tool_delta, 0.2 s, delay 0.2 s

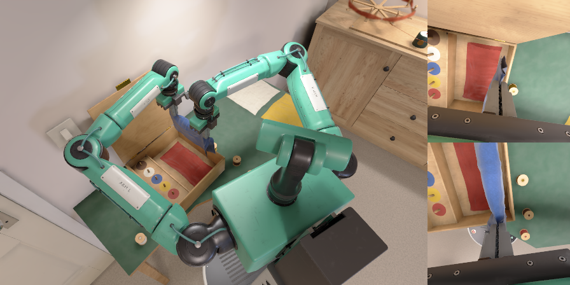R -44 753 568, 1 100 0, 64 0 77, 2. L -179 759 691, 0 100 1, 65 -1 76, 2. Base. Camera 1019, -2 82 58, 100 2 0

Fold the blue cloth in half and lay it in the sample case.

R500497500500500502498 L500499500500500501498 B500500500
